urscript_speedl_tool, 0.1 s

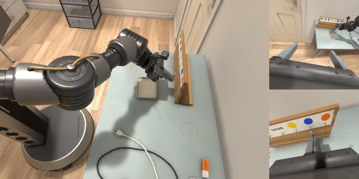R 160 542 414, 76 64 -10, -13 0 -99, 1. L -225 311 847, 74 62 -26, -33 0 -94, 110. Base. Camera 642, 0 84 55, 100 0 0

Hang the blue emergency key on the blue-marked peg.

speedl(in_tool([0.012, -0.003, 0.022, 0.00, 0.00, 0.00]), a=5) # right
rq_move(254) # right
speedl(in_tool([0.000, 0.000, 0.000, 0.00, 0.00, 0.00]), a=5) # left
rq_move(0) # left
set_base([0.000, 0.000, 0.00])
